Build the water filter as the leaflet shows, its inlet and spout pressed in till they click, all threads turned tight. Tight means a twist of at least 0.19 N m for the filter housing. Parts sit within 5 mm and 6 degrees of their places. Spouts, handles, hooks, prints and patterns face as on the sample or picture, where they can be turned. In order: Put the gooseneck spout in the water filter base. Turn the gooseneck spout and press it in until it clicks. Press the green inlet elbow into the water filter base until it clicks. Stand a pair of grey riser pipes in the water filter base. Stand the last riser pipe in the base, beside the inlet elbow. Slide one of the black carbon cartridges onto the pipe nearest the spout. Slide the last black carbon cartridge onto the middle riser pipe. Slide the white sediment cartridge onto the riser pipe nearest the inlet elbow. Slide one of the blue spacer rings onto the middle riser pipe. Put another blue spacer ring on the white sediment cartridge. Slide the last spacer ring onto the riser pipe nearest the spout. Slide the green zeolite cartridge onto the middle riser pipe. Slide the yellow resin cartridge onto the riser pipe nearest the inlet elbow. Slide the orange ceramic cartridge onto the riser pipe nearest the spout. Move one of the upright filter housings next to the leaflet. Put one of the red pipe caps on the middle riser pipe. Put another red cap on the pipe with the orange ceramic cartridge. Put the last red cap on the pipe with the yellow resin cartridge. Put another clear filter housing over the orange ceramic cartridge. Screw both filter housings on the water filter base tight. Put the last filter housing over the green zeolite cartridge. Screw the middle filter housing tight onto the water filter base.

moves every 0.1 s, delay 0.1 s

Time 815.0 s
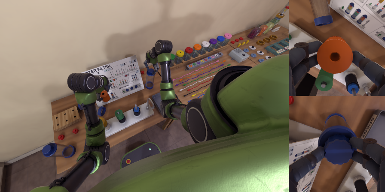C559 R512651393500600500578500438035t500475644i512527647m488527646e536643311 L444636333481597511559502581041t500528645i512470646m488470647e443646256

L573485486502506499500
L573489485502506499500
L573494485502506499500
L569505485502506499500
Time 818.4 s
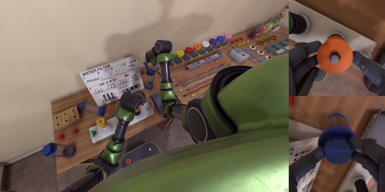C559 R512650393500600500578500438035t500475645i512526646m488527646e535643311 L485661326483597515569501573041t500528645i512470646m488470647e451651238

hold
hold
R500503499499500499500 Lt500489498i500510498m500510498
R500507499 L500497498t500499500i500501500m500500501
R500509499499500499500 L499488498t500502500i500499500m500499500
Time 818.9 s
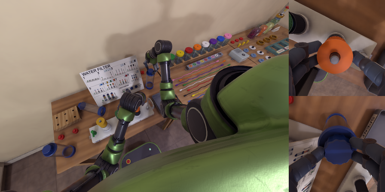C559 R512651393500600499578499438035t500475645i512526646m488527646e535643311 L486661326483597515569501573042t500529645i512470647m488469647e451651238

R499508499499500499500 L497476499500499500500t500502500i500497500m500497500
R499505499 L485464500499495498500t500503500i500496500m500497500
L469458501499489497500t500508500i500493500m500492500
L450464502498485496500t500508500m500494500
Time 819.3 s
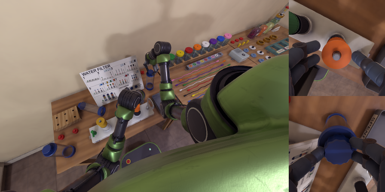C559 R512654393501600498579498438035t500475645i512526646m488527646e535643310 L482652326483598513565501576050t500533645i512466647m488465647e452650242

L436474502497483497500i500496500m500496499
L428487501496482497500
L425497500496482497500
L424505498497482497500
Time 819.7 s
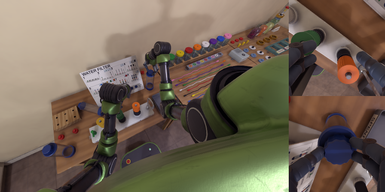C559 R512654393501600498578498438035t500475645i512526646m488527646e535643310 L462646327486599507550501586060t500539645i512462647m488461646e448650246

L424510496498482498500
L425514494498482498500
L426517491498482498500
L427521489498481498500
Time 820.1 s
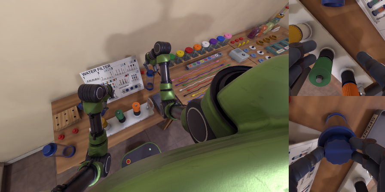C559 R512654393501600498578498438035t500475645i512526646m488527646e535643310 L438650327488599502532502595060t500539645i512462647m488461646e441651243

L429524485499481498500
L431528480499480498500
L434530476500480497500
L437533472501479497500
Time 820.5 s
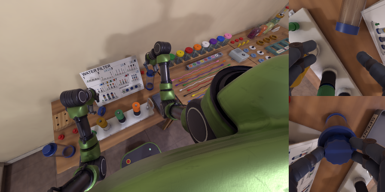C559 R512654393501600498578498438035t500475645i512526646m488527646e536643310 L416659322491600498512503599060t500539645i512462647m488461646e437652237

L439534469501478497500
L441536466502478498500
L442537464502478498500
L444538463502478498500
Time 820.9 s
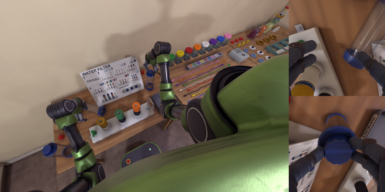C559 R512654393501600498578498438035t500475645i512526646m488527646e536643310 L397670313496600498488502599060t500539645i512462647m488461646e437653228

L445538463502478498500
L447537464502479498500
L450534465502480498500
L459529470502483499500
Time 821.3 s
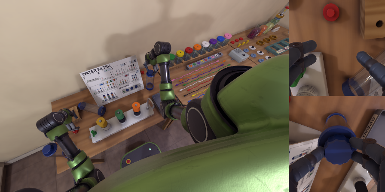C559 R512654393501600498578498438035t500475645i512526646m488527646e536643311 L380682302499600499466500594060t500539645i512462647m488461646e439654223

L469521477501487500500
L482513486
L491506493
hold
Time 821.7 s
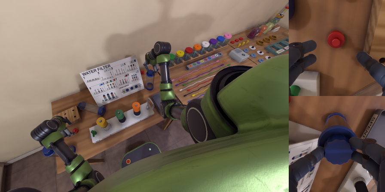C559 R512654393501600498578498438035t500475645i512526646m488527646e536643311 L372687297500600500456500590060t500539645i512462647m488461646e439654222

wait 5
L501499500
hold
Rt500519494i500481493
hold
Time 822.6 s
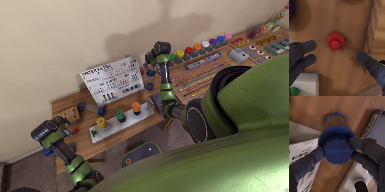C559 R512654393501600498578498438035t500475645i512526646m488527646e536643310 L372687297499600500455500590060t500539645i512462647m488461646e439654222

hold
Rt500510498i500490498m500491498 L501508499t500495500i500505500m500505500
R500497499t500501500i500500501m500500501 L501516499
R500488499t500499500i500502500m500502500 L501526499i500505500
